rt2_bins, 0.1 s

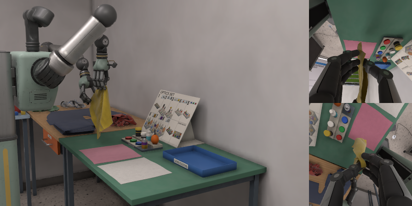R 391 -55 337, 1 0 -100, -86 -52 -1, 0, tips 0 -2 140, 23 11 147, 0 14 149, -23 11 146. L 379 101 240, 0 -51 -86, 100 -1 1, 0, tips 0 10 144, 23 -11 146, 0 -8 142, -23 -11 146. Base. Camera -323 -1808 566, 50 85 -17, 86 -51 0

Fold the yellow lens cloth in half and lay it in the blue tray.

0 128 125 126 128 128 118 255 128 128 128 128 128 128 128 128 128 128 128 128 129 128 133 137 128 128 255 128 128 128 128 128 128 128 128 128 128 128 128 128 128 128
